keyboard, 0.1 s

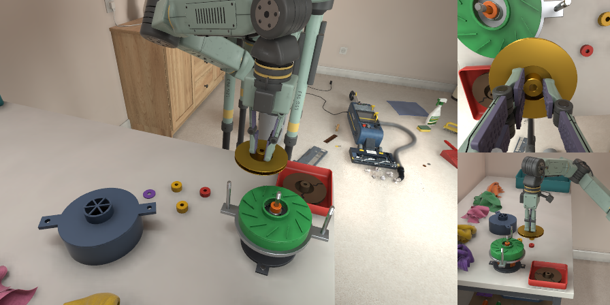R 81 314 451, 0 100 1, -94 0 35, 21. Base. Camera 489, 3 59 80, 100 -4 0

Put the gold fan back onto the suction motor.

> d5 r3 s20 x7
